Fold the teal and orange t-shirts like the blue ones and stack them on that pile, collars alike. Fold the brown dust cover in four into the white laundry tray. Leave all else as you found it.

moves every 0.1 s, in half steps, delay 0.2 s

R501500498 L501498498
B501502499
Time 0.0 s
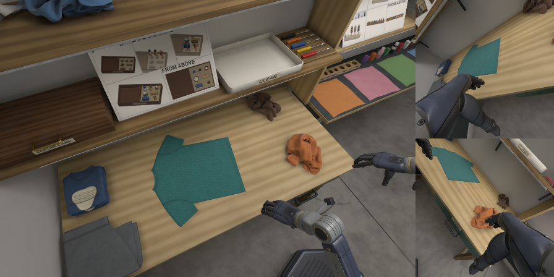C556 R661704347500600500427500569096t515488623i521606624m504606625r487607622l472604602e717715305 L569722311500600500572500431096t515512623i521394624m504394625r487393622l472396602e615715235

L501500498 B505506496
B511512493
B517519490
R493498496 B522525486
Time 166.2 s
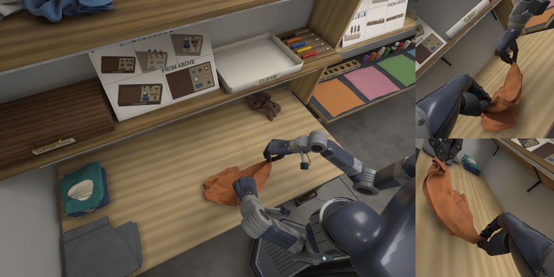C556 R568724375486599504405485527000t516536625i522551626m508551627r488547622l472548609e663715343 L536707332499597525504525403000t512458624i522452625m501450627r487453621l472451609e585717280

R512412503509516518500 L480432524519500502500e426494487
R512412503511516519500 L482432524520500501500e431490487
R510412503510516520500 L484432524518498500500
R510412503510516520500 L486432524518498500500
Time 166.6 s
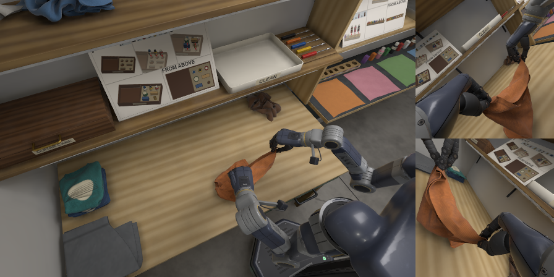C556 R570702377474596512412471538000t516536625i522551626m508551627r488547622l472548609e661715345 L530690338498592539503539408000t512458624i522452625m501450627r487453621l472451609e568717278

R513414504508516520500 L489432523520500501500
R515414505510516520500 L491432523519500502500
R517416506511516519500 L495432524519498502500
R517416506514514518500 L500432524520496501500
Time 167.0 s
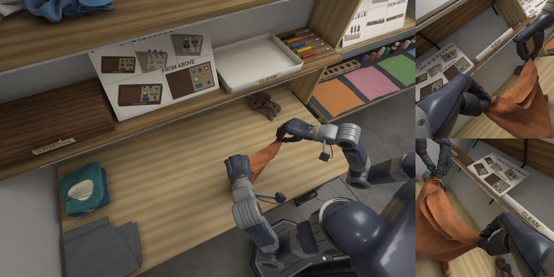C556 R572683378461589523423455545000t516536625i522551626m508551627r488547622l472548609e657713349 L526674344498586551503551414000t512458624i522452625m501450627r487453621l472451609e553713277

R521416508514512518500 L502432523520496501500
R524418509514514518500 L506430525521496501500
R526416510516514519500 L509430527521498501500
R528418511516512517500 L511432528519498502500
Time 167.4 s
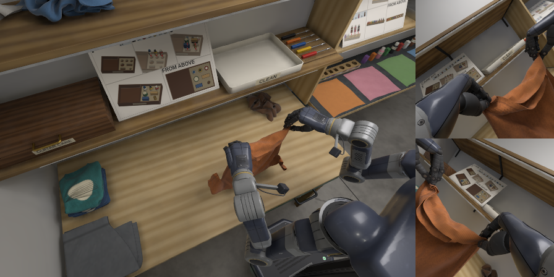C556 R575664380452580536436440548000t516537625i522551626m508551627r488547622l472548609e650709354 L526659350496578562505562422000t512457623i522452625m501450627r487453621l472451609e543709279

R528426511513512515500 L510436525517496502500e464476514
R524434509511512514500 L512444521517496502500
R521448508510508511500 L512456517513498502500
R517462506507506508500 L510468511509500500500
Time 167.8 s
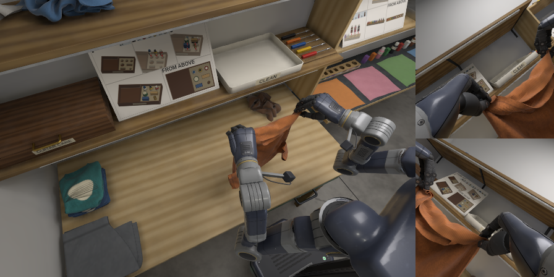C556 R580646384447570549448428547000t516537625i522551626m508551627r488547622l472548609e643704360 L527644357494569572506573431000t512457623i522452625m501450627r487453621l472451609e534703283

R512480503 L506482505506500501500
hold
R504500497502500501500
hold
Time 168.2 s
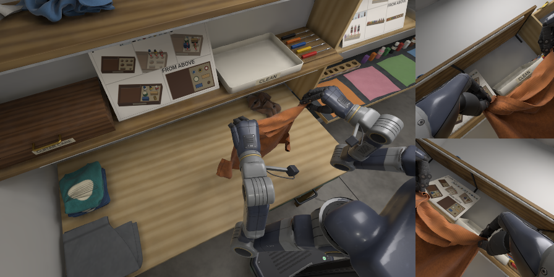C556 R582640385446565553454424546000t516537625i522551626m508551627r488547622l472548609e640700363 L528639359493565576506576436000t512457623i522452625m501450627r487453621l472451609e531700286

hold
hold
hold
R504498500 L505498498
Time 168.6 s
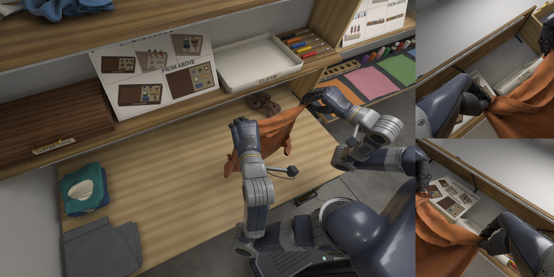C556 R583640385446565554454424545000t516537625i522551626m508551627r488547622l472548609e640700363 L528639359493564576506577436000t512457623i522452625m501450627r487453621l472451609e531701286

hold
hold
hold
hold
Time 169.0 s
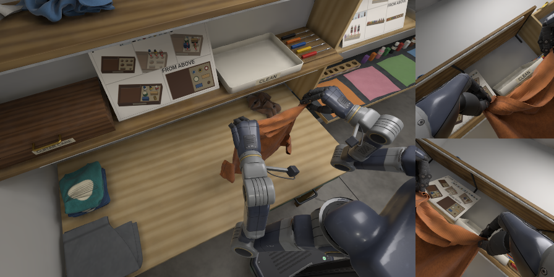C556 R583640385446565554454424545000t516537625i522551626m508551627r488547622l472548609e640700363 L528639359493564576506577436000t512457623i522452625m501450627r487453621l472451609e531701286

hold
hold
hold
hold
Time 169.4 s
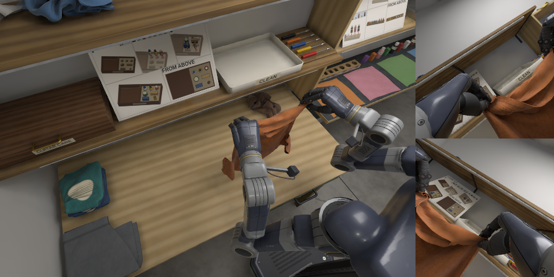C556 R583640385446565554454424545000t516537625i522551626m508551627r488547622l472548609e640700363 L528639359493564576506577436000t512457623i522452625m501450627r487453621l472451609e531701286

hold
hold
hold
hold
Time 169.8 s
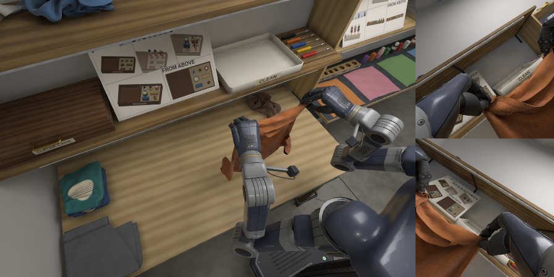C556 R583640385446565554454424545000t516537625i522551626m508551627r488547622l472548609e640700363 L528639359493564576506577436000t512457623i522452625m501450627r487453621l472451609e531701286

hold
hold
hold
hold
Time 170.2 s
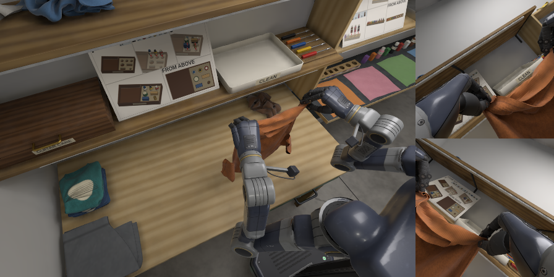C556 R583640385446565554454424545000t516537625i522551626m508551627r488547622l472548609e640700363 L528639359493564576506577436000t512457623i522452625m501450627r487453621l472451609e531701286

hold
hold
hold
hold
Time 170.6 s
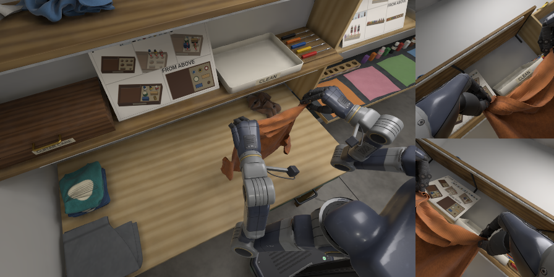C556 R583640385446565554454424545000t516537625i522551626m508551627r488547622l472548609e640700363 L528639359493564576506577436000t512457623i522452625m501450627r487453621l472451609e531701286

hold
hold
hold
hold
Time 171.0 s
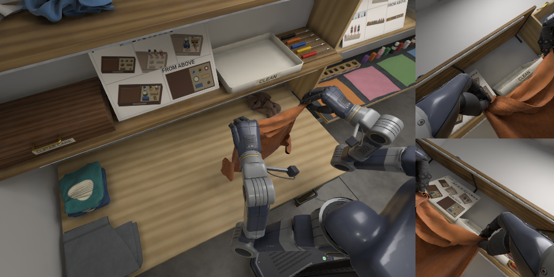C556 R583640385446565554454424545000t516537625i522551626m508551627r488547622l472548609e640700363 L528639359493564576506577436000t512457623i522452625m501450627r487453621l472451609e531701286

hold
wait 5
R506500501 L501498498
R509498500 L499498497
R511498501 L497498496
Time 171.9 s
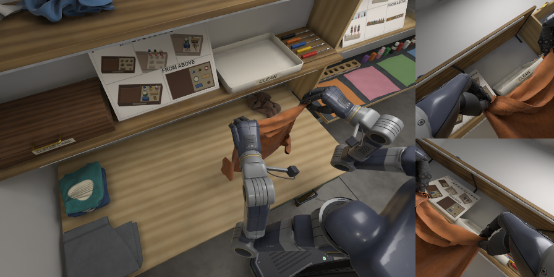C556 R583640385446565554454424545000t516537625i522551626m508551627r488547622l472548609e640700363 L528639359493564576506577436000t512457623i522452625m501450627r487453621l472451609e531701286

R513496502 L496498494
R514496502 L493498492
R516496503499500502500 L492498494
R514496502 L492498494
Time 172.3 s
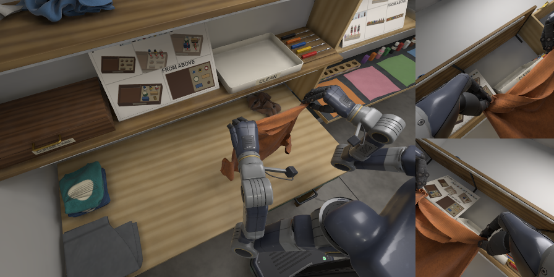C556 R584639386446565554454424545000t516537625i522551626m508551627r488547622l472548609e640700363 L527639359493564576505577436000t512457623i522452625m501450627r487453621l472451609e531701285

R513498504 L494498495
R512498503 L495498496
R511498501 L497498496
hold
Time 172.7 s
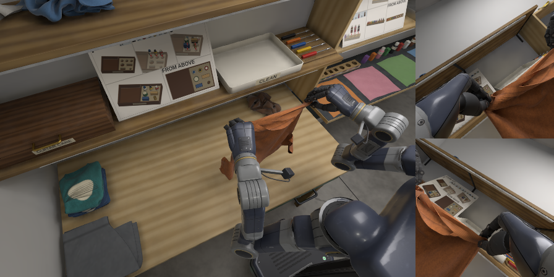C556 R587639387445564554454424545000t516537625i522551626m508551627r488547622l472548609e641700364 L525639358493564576506577436000t512457623i522452625m501450627r487453621l472451609e531701285

hold
R503498499 L504500497
hold
hold
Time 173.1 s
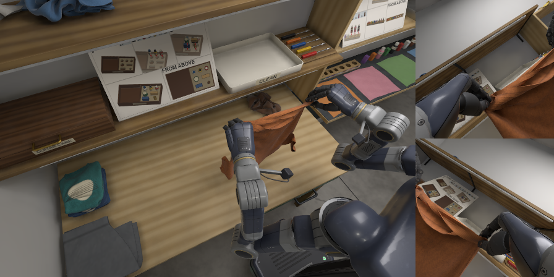C556 R587639387445564554454424545000t516537625i522551626m508551627r488547622l472548609e641700364 L524639357493564576506577436000t512457623i522452625m501450627r487453621l472451609e531700284

hold
hold
hold
hold
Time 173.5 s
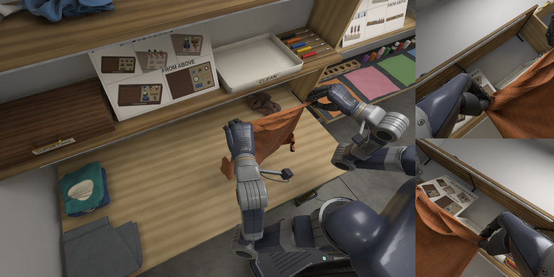C556 R587639387445564554454424545000t516537625i522551626m508551627r488547622l472548609e641700364 L524639357493564576506577436000t512457623i522452625m501450627r487453621l472451609e531701284

hold
hold
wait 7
B497503500
B490509500
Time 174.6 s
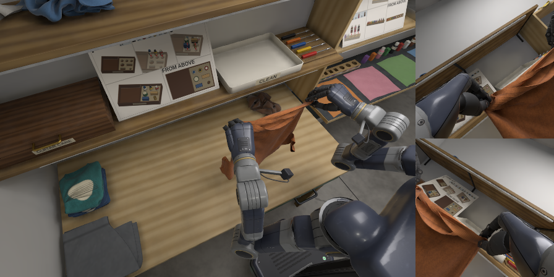C556 R587639387445564554454424545000t516537625i522551626m508551627r488547622l472548609e641700364 L524639357493564576506577436000t512457623i522452625m501450627r487453621l472451609e531701284

B481517499
B472525499
B465531499
B460536498
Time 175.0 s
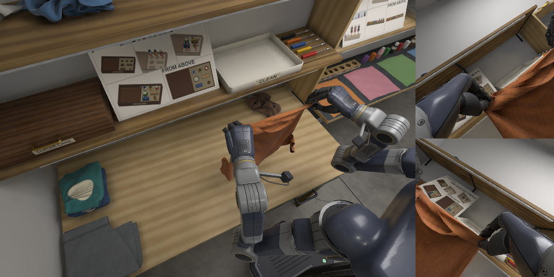C556 R587639385445565553454424546000t516537625i522551626m508551627r488547622l472548609e640700359 L524639355493565576505576435000t512457623i522452625m501450627r487453621l472451609e529701279

B456540498
B454542498
B453542498
B453542498
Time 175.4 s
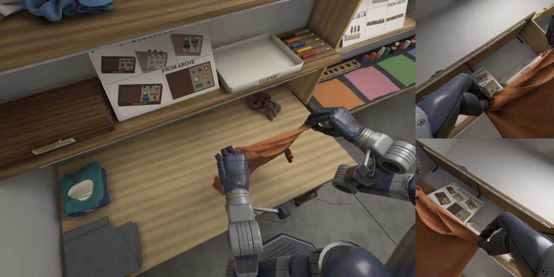C556 R581639362446564554455423545000t516537625i522551626m508551627r488547622l472548609e634700336 L518639333493564576505577436000t512457623i522452625m501450627r487453621l472451609e523701257

B454541499
B458538499
B463533499
B470527499
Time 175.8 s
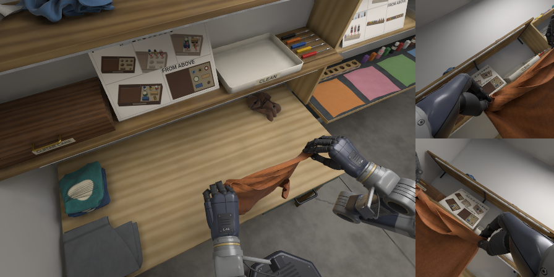C556 R573639333446564554455424546000t516537625i522551626m508551627r488547622l472548609e626700310 L509639304494564576505577436000t512457623i522452625m501450627r487453621l472451609e515701231

L506498507 B477520499
B485513499
B494506499
hold
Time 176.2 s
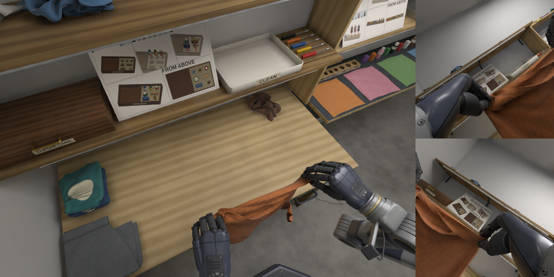C556 R568639316446564555455423546000t516537625i522551626m508551627r488547622l472548609e622700292 L504639287494564577505577436000t512457623i522452625m501450627r487453621l472451609e510701214

hold
hold
hold
hold
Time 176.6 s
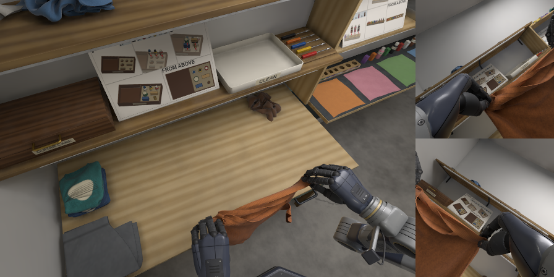C556 R567639314446565554455424546000t516537625i522551626m508551627r488547622l472548609e621700290 L504639286494564576504576436000t512457623i522452625m501450627r487453621l472451609e509700212

hold
hold
hold
hold
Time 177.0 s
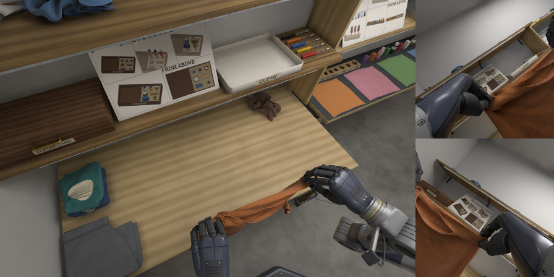C556 R567639313446564555455423546000t516537625i522551626m508551627r488547622l472548609e621700290 L503639284494564576505577436000t512457623i522452625m501450627r487453621l472451609e509701212

hold
hold
hold
R503498497
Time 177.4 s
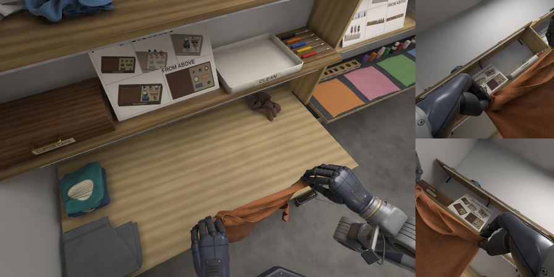C556 R567639314446565554455424546000t516537625i522551626m508551627r488547622l472548609e621700290 L504639285494564576505577436000t512457623i522452625m501450627r487453621l472451609e509701212

hold
hold
hold
hold
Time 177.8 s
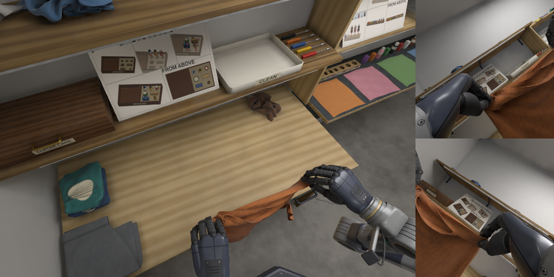C556 R567639313446564554455424546000t516537625i522551626m508551627r488547622l472548609e621700290 L504639285494564576505577436000t512457623i522452625m501450627r487453621l472451609e509701212

hold
hold
hold
hold
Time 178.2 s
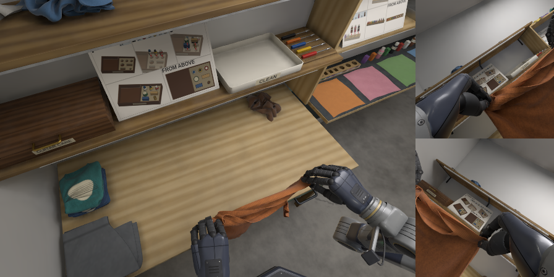C556 R567639313446564554455424546000t516537625i522551626m508551627r488547622l472548609e621700290 L504639285494564576505577436000t512457623i522452625m501450627r487453621l472451609e509701212

hold
hold
hold
hold
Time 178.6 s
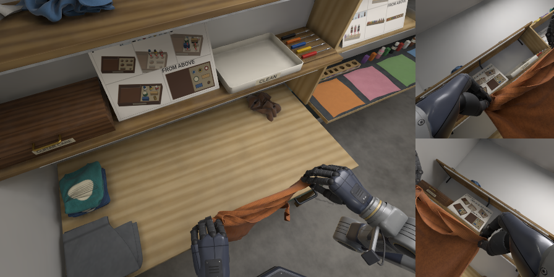C556 R567639313446564554455424546000t516537625i522551626m508551627r488547622l472548609e621700290 L504639285494564576505577436000t512457623i522452625m501450627r487453621l472451609e509701212

hold
hold
hold
hold
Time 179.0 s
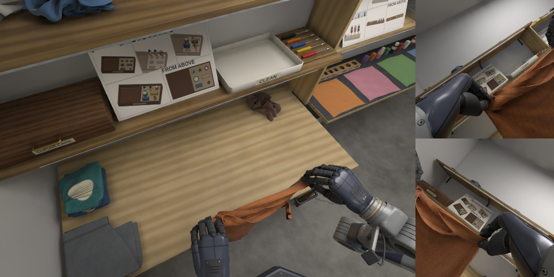C556 R567639313446564554455424546000t516537625i522551626m508551627r488547622l472548609e621700290 L504639285494564576505577436000t512457623i522452625m501450627r487453621l472451609e509701212

hold
hold
hold
hold
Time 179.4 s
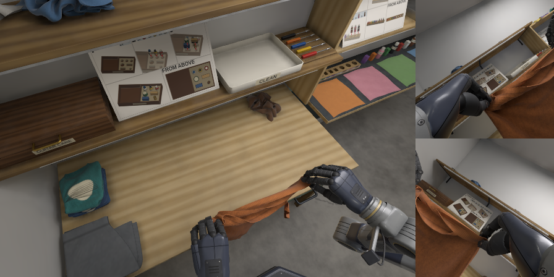C556 R567639313446564554455424546000t516537625i522551626m508551627r488547622l472548609e621700290 L504639285494564576505577436000t512457623i522452625m501450627r487453621l472451609e509701212

hold
hold
hold
hold
hold
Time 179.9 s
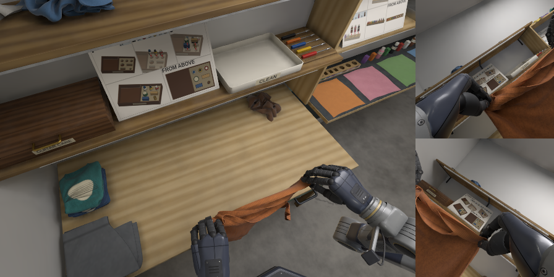C556 R567639313446564554455424546000t516537625i522551626m508551627r488547622l472548609e621700290 L504639285494564576505577436000t512457623i522452625m501450627r487453621l472451609e509701212

hold
hold
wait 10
R504514495 L504512495
R505530494498500499500 L508528493497498501500
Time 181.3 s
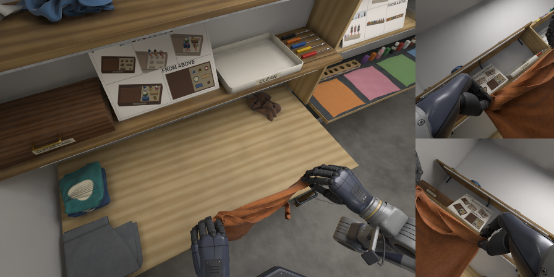C556 R567639313446564554455424546000t516537625i522551626m508551627r488547622l472548609e621700290 L504639285494564576505577436000t512457623i522452625m501450627r487453621l472451609e509701212

R506546492497502497500 L509546489496496500500
R507558490495502496500 L510560487494496499500
R505572489495502496500 L509570489494496499500
R503580493495502496500 L509578491492496498500
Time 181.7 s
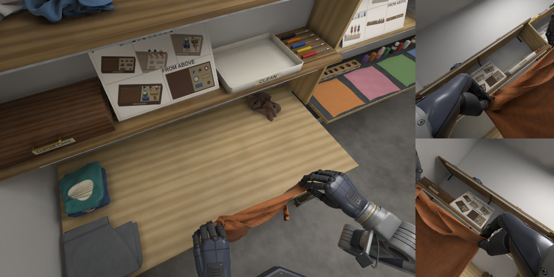C556 R567647312448566554454425548000t516537625i522551626m508551627r488547622l472548609e626705285 L504647283493566575506575434000t512457623i522452625m501450627r487453621l472451609e515705210

R504582495495502496500 L507582494491496500500
R503582497494502495500 L505582498491496500500
R501584503494502495500 L502582501492496498500
R497584505495504496500 L500582504492496498500
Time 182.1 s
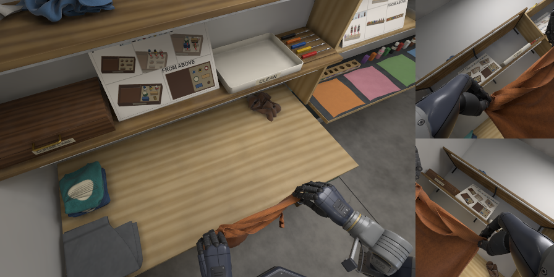C556 R568662311451570552452428551000t516537625i522551626m508551627r488547622l472548609e641715269 L505662282492570571508572431000t512457623i522452625m501450627r487453621l472451609e536715208

R497584507495504496500 L498584510491496500500
R496582509494504495500 L497582512493494501500
R494580513494506495500 L494578513494494499500
R492576516495504496500 L492576516492496498500
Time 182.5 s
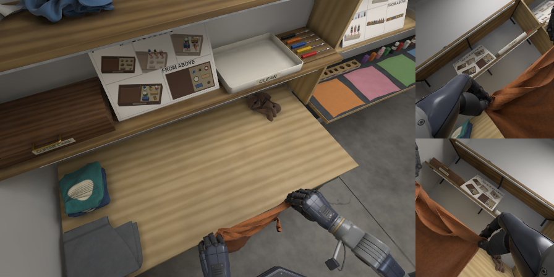C556 R567681312455574550451433555000t516537625i522551626m508551627r488547622l472548609e654718253 L505681283490574567511567427000t512457623i522452625m501450627r487453621l472451609e556718206

R491572524494504495500 L489574524492496498500
R487570534494504495500 L488570532492496498500
R481568542494504495500 L483568541492496498500
R478566547494502495500 L478566547491496500500
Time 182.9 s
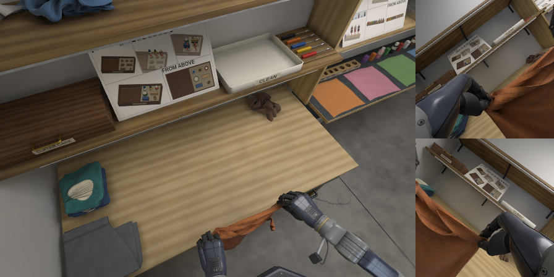C556 R565701317461579548450438561000t516537625i522551626m508551627r488547622l472548609e659717247 L503701288489578561515562423000t512457623i522452625m501450627r487453621l472451609e566717205

R476562553494502495500 L476562553491496500500
R474558556494504495500 L474558556492496498500
R475554559494504495500 L473554558492496498500
R475550559494504495500 L473548558492496498500
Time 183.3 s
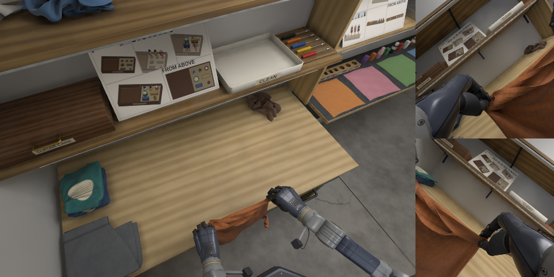C556 R559716328465583544449444565000t516537625i522551626m508551627r488547622l472548609e655718251 L498716299488582555517557419000t512457623i522452625m501450627r487453621l472451609e562717205

R474544561493504497500 L472544560492496498500
R472540562493502497500 L472540562492496498500e430492518
R471538564492502494500 L471536564492496498500
R471534568494502495500 L468534565492496498500
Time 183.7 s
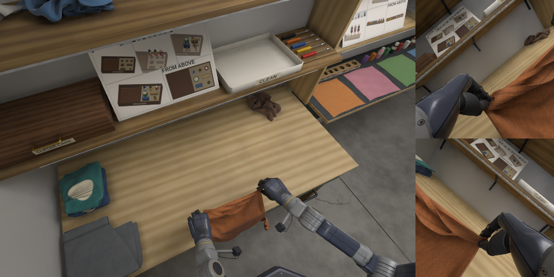C556 R553727342469586541449449569000t515537625i522551626m508551627r488547622l472548609e648717261 L491727313489586549520551416000t512456623i522452625m501450627r487453621l472451609e550717208

R472528566494502495500 L471528564492496498500
R475522559494502495500 L473522558494496499500
R479514545497502497500 L478514547496498500500
R486508531498502499500 L485506533498498499500
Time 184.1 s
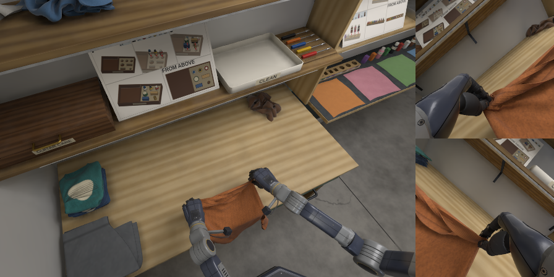C556 R547735355474589536448455573000t515537625i522551626m508551627r488547622l472548609e640714274 L485735325489589543522545413000t512456623i522452625m501450627r487453621l472451609e534714215

R493500515 L493500515
R500496504500500500500 L499496502500498500500
L503496499
hold
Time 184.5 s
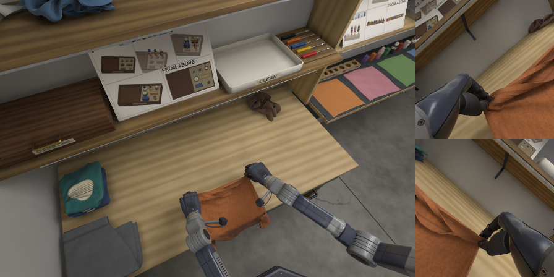C556 R544737362475591535448458574000t515537625i522551626m508551627r488547622l472548609e635710280 L481738333489591541524542413000t512456623i522452625m501449627r487453621l472451609e528711220

hold
hold
hold
R501498498 L499496497
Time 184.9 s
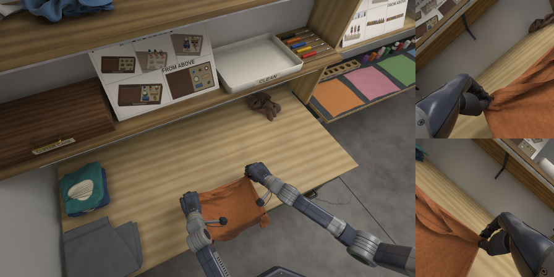C556 R544737362476591535448458574000t515537625i522551626m508551627r488547622l472548609e635710280 L482737333489591541524542413000t512456623i522452625m501449627r487453621l472451609e528711221

hold
L501498498
hold
hold
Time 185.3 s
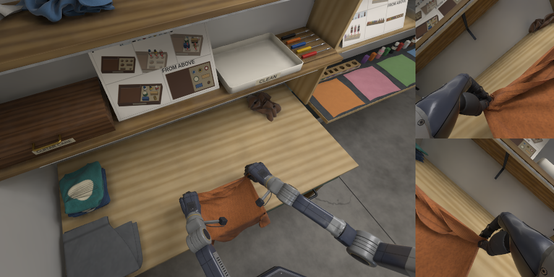C556 R544737362476591535448458574000t515537625i522551626m508551627r488547622l472548609e635710280 L481737333489591541524542413000t512456623i522452625m501449627r487453621l472451609e528711221

hold
hold
hold
hold
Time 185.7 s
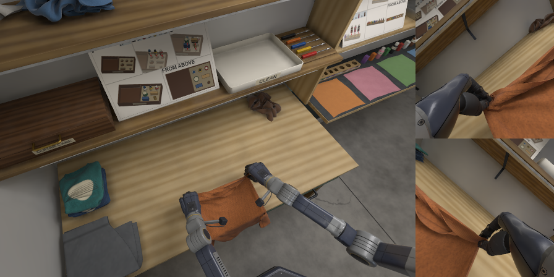C556 R544737362476591535448458574000t515537625i522551626m508551627r488547622l472548609e635710280 L481737333489591541524542413000t512456623i522452625m501449627r487453621l472451609e528711221

R503498499
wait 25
B502500500
B509500500
B517500500
B526500500
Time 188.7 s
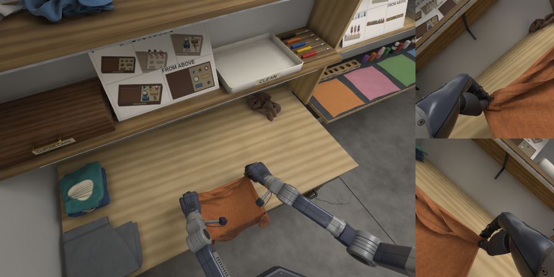C556 R544737362476591535448458574000t515537625i522551626m508551627r488547622l472548609e634710280 L481737333489591541524542413000t512456623i522452625m501449627r487453621l472451609e528711221

B534500501
B540500501
B545500500
B549500500
